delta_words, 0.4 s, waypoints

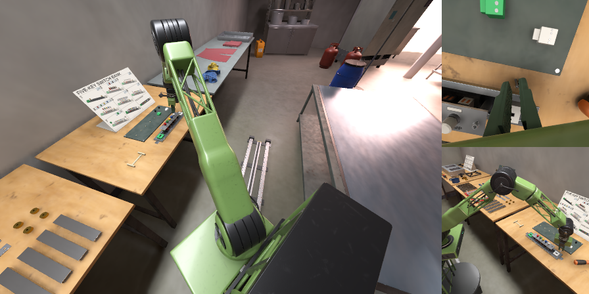R -366 659 969, -14 99 -2, -14 0 99, 14. Base. Camera 676, 0 74 68, 100 0 0

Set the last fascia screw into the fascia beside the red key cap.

R down 20 away 1 tipaway 0 B500500500
